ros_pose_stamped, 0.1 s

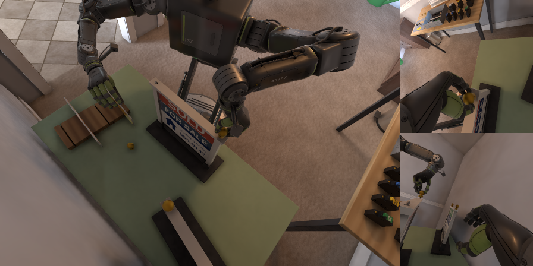R 455 -161 326, 33 75 -58, 54 36 76, 51, tips 15 14 124, 21 80 126, 4 79 125, -13 80 122, -27 82 110. L 441 223 388, 14 -32 -94, 42 -84 35, 22, tips 15 -26 124, 23 -64 125, 6 -62 125, -10 -43 57, -22 -41 51. Base. Camera 756 210 961, -43 -8 -90, -38 92 10
right_pose: {position: {x: 0.4550, y: -0.1605, z: 0.3262}, orientation: {x: 0.335, y: 0.823, z: 0.458, w: 0.013}}
right_gripper: {position: 0.0505}
right_thumb: {thumb_x: 0.0148, thumb_y: 0.0140, thumb_z: 0.1244}
right_index: {index_x: 0.0210, index_y: 0.0797, index_z: 0.1257}
right_middle: {middle_x: 0.0044, middle_y: 0.0792, middle_z: 0.1253}
right_ring: {ring_x: -0.0127, ring_y: 0.0798, ring_z: 0.1217}
right_little: {little_x: -0.0272, little_y: 0.0816, little_z: 0.1097}
left_pose: {position: {x: 0.4410, y: 0.2227, z: 0.3880}, orientation: {x: 0.958, y: 0.225, z: 0.030, w: 0.175}}
left_gripper: {position: 0.0223}
left_thumb: {thumb_x: 0.0150, thumb_y: -0.0257, thumb_z: 0.1243}
left_index: {index_x: 0.0235, index_y: -0.0637, index_z: 0.1251}
left_middle: {middle_x: 0.0057, middle_y: -0.0624, middle_z: 0.1252}
left_ring: {ring_x: -0.0104, ring_y: -0.0429, ring_z: 0.0566}
left_little: {little_x: -0.0217, little_y: -0.0412, little_z: 0.0514}
base: {forward: 0.0000, left: 0.0000, turn_left: 0.000}

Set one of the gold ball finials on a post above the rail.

right_pose: {position: {x: 0.4551, y: -0.1606, z: 0.3260}, orientation: {x: 0.335, y: 0.823, z: 0.458, w: 0.013}}
right_thumb: {thumb_x: 0.0151, thumb_y: 0.0132, thumb_z: 0.1244}
right_index: {index_x: 0.0210, index_y: 0.0799, index_z: 0.1257}
right_ring: {ring_x: -0.0127, ring_y: 0.0800, ring_z: 0.1217}
right_little: {little_x: -0.0272, little_y: 0.0817, little_z: 0.1096}
left_pose: {position: {x: 0.4414, y: 0.2226, z: 0.3832}, orientation: {x: 0.958, y: 0.225, z: 0.031, w: 0.175}}
left_gripper: {position: 0.0077}
left_thumb: {thumb_x: 0.0150, thumb_y: -0.0353, thumb_z: 0.1223}
left_index: {index_x: 0.0232, index_y: -0.0594, index_z: 0.1242}
left_middle: {middle_x: 0.0058, middle_y: -0.0571, middle_z: 0.1233}
left_ring: {ring_x: -0.0101, ring_y: -0.0428, ring_z: 0.0569}
left_little: {little_x: -0.0217, little_y: -0.0422, little_z: 0.0506}
base: {forward: -0.0002, left: -0.0001, turn_left: 0.000}
